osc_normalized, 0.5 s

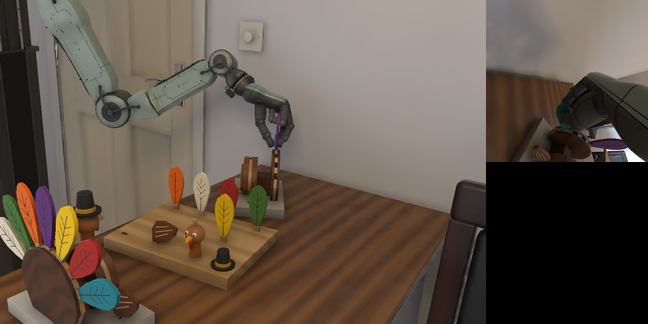R 724 49 130, 25 -41 -88, 95 29 13, 3, tips 20 43 149, 31 66 151, 8 65 151, -13 52 67. Camera 926 -1183 477, -22 92 -32, 97 24 4

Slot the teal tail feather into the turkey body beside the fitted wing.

[0.000, 0.003, 0.004, 0.000, 0.000, 0.001, 0.65, -0.001, -0.054, -0.004, 0.002, 0.056, -0.005, 0.002, 0.063, -0.004, 0.000, -0.007, 0.039]
